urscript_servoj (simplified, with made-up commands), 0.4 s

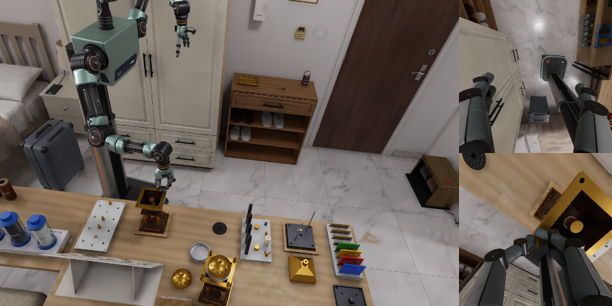R joints 18 28 81 27 -99 128, 503 -425 229, 1 0 -100, -68 -74 -1, 0, tips 0 -9 144, 12 8 146, -12 9 146. L joints 14 125 138 -55 75 -51, 312 328 581, 0 0 -100, 0 -100 0, 126, tips 0 75 145, 12 -74 147, -12 -74 147. Torso joints 943. Base. Camera 938 -1327 1377, -12 73 -67, 97 24 9
right: servoj([0.3167, 0.4932, 1.4141, 0.4754, -1.7360, 2.2389])
right: rq_move(254)
right: set_thumb([0.000, -0.009, 0.144])
right: set_index([0.012, 0.008, 0.146])
right: set_middle([-0.012, 0.009, 0.146])
left: servoj([0.2408, 2.1829, 2.4023, -0.9638, 1.3172, -0.8959])
left: rq_move(0)
left: set_thumb([0.000, 0.075, 0.145])
left: set_index([0.012, -0.074, 0.147])
left: set_middle([-0.012, -0.074, 0.147])
set_torso([0.943])
set_base([0.000, 0.000, 0.0000])

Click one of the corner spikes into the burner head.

right: servoj([0.3180, 0.4803, 1.3682, 0.4641, -1.7026, 2.2207])
right: rq_move(255)
right: set_thumb([0.000, 0.018, 0.128])
right: set_index([0.012, -0.013, 0.135])
right: set_middle([-0.012, -0.013, 0.134])
left: servoj([0.2172, 2.2402, 2.3931, -0.9308, 1.2726, -0.9250])
set_torso([0.942])
